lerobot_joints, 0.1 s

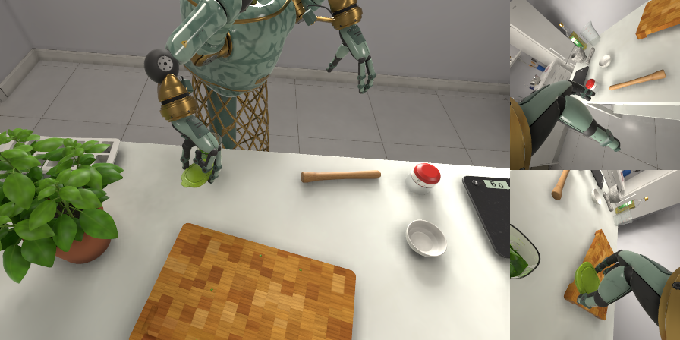R joints 144 -4 -71 104 -100 64 57, 366 -415 1036, 7 -35 -94, 95 31 -4, 30, tips 13 10 105, 13 69 106, 5 37 54. L joints 140 11 75 90 103 78 -104, 403 -5 1090, 0 0 -100, -100 0 0, 81, tips 13 10 103, 18 -89 104, 3 -89 105. Torso joints 646. Camera 677 -586 1505, -41 44 -80, 68 73 6
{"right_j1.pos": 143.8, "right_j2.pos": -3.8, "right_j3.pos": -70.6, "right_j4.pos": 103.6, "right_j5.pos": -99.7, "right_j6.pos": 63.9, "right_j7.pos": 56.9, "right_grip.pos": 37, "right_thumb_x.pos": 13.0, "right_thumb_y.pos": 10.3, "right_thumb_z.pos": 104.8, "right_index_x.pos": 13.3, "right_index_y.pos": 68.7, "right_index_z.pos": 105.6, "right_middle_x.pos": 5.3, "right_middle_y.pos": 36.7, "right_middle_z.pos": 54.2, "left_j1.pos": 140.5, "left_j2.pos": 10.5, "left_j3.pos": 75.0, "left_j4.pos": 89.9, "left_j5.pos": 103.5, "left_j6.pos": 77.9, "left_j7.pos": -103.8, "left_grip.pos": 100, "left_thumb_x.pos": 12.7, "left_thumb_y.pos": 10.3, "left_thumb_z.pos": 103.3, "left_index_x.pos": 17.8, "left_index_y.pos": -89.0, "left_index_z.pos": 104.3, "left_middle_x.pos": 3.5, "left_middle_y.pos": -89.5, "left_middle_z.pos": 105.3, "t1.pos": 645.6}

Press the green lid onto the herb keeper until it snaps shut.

{"right_j1.pos": 149.5, "right_j2.pos": -8.1, "right_j3.pos": -71.6, "right_j4.pos": 113.3, "right_j5.pos": -104.4, "right_j6.pos": 68.6, "right_j7.pos": 47.7, "right_grip.pos": 18, "right_thumb_x.pos": 13.6, "right_thumb_y.pos": 17.6, "right_thumb_z.pos": 104.5, "right_index_x.pos": 13.7, "right_index_y.pos": 61.7, "right_index_z.pos": 105.3, "right_middle_x.pos": 5.2, "right_middle_y.pos": 36.8, "right_middle_z.pos": 54.1, "left_j1.pos": 140.5, "left_j2.pos": 10.6, "left_j3.pos": 75.0, "left_j4.pos": 90.0, "left_j5.pos": 103.4, "left_j6.pos": 77.9, "left_j7.pos": -103.8, "left_grip.pos": 100, "left_thumb_x.pos": 12.7, "left_thumb_y.pos": 10.3, "left_thumb_z.pos": 103.3, "left_index_x.pos": 17.8, "left_index_y.pos": -89.0, "left_index_z.pos": 104.3, "left_middle_x.pos": 3.5, "left_middle_y.pos": -89.5, "left_middle_z.pos": 105.3, "t1.pos": 645.6}
